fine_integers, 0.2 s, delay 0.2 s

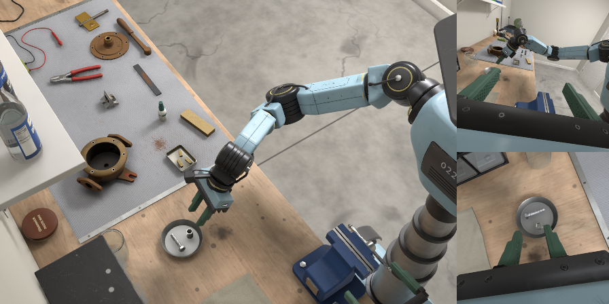R 590 -333 119, 51 -5 -86, -13 -99 -2, 38. L 428 101 317, -5 -99 -12, -100 5 2, 110. Camera 927 305 1416, -32 -48 -82, -83 56 0
59047,-33295,11869,30101,-2060,8280,3799,42789,10090,31675,12694,-13103,10977,11000

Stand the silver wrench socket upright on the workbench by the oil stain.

59972,-33419,8829,30126,-2445,7186,3799,42780,10101,31676,12684,-13101,10976,11000
